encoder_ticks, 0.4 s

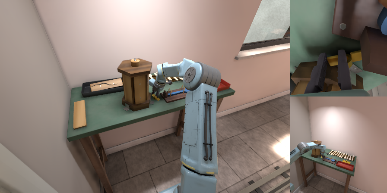R joints 36 47 31 77 -33 65 -138, 663 -166 1050, 14 14 -98, -90 -39 -19, 20. Torso joints 592. Base. Head -21 38. Camera 21 154 1593, 74 -28 -61, -35 -94 0
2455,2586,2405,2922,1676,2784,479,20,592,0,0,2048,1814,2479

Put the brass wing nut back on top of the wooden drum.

2462,2558,2406,2890,1668,2845,450,0,593,0,0,2048,1816,2479
